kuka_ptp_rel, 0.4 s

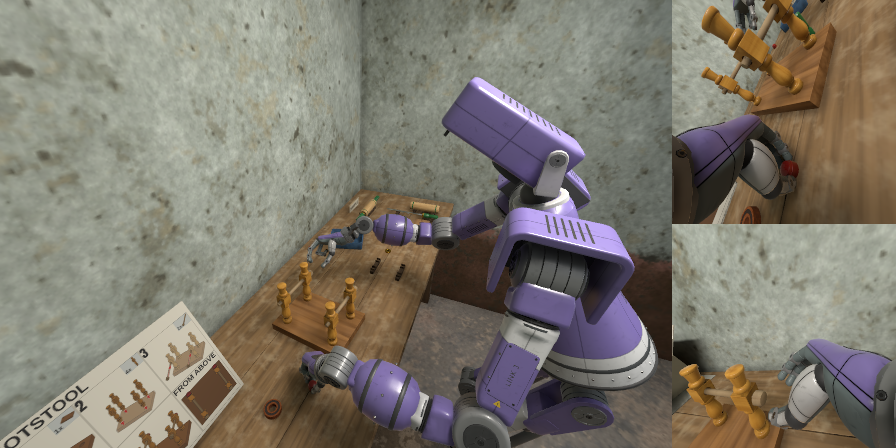R joints 62 12 -26 65 54 -41 23, 678 -24 908, 12 74 -66, 99 -7 11, 41, tips 15 18 124, 24 75 126, 6 74 126, -10 41 66. L joints 27 32 -1 93 46 -57 -49, 504 325 778, 21 23 -95, -74 68 0, 19, tips 15 -29 124, 24 -64 125, 7 -63 125, -10 -40 66. Torso joints 457. Base. Camera 191 734 1583, 41 -77 -50, -89 -45 -4

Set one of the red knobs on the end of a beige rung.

R: PTP_REL {A1 -0.93, A2 0.40, A3 0.22, A4 1.67, A5 -0.30, A6 -0.64, A7 1.19}
R: GRIP(41.0)
L: PTP_REL {A1 -0.02, A2 0.12, A3 0.09, A4 0.42, A5 -0.03, A6 -0.32, A7 0.28}
L: GRIP(1.9)
L: SET_thumb({thumb_x 0.3, thumb_y -5.0, thumb_z -1.6})
L: SET_index({index_x 0.0, index_y 4.6, index_z -2.2})
L: SET_middle({middle_x -0.2, middle_y 3.9, middle_z -1.8})
L: SET_ring({ring_x 0.0, ring_y -0.1, ring_z -2.3})
